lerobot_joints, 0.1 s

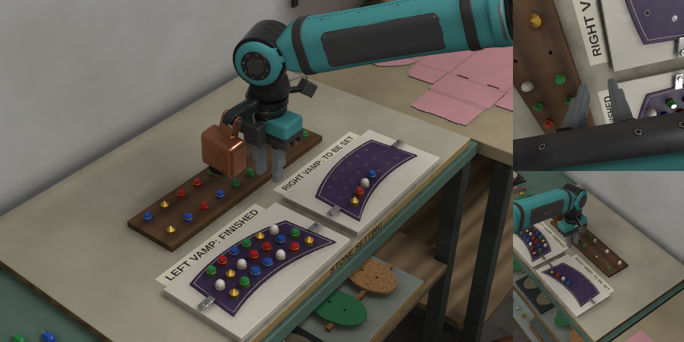R joints -38 0 109 0 72 -71, 512 355 875, -1 -1 -100, -94 -33 1, 26. Camera -405 901 1648, 70 -40 -59, -51 -86 -3
{"j1.pos": -38.3, "j2.pos": -0.5, "j3.pos": 109.3, "j4.pos": -0.2, "j5.pos": 71.6, "j6.pos": -71.1, "grip.pos": 24}

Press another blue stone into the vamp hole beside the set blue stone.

{"j1.pos": -41.2, "j2.pos": 5.2, "j3.pos": 103.4, "j4.pos": 0.1, "j5.pos": 71.5, "j6.pos": -68.2, "grip.pos": 24}
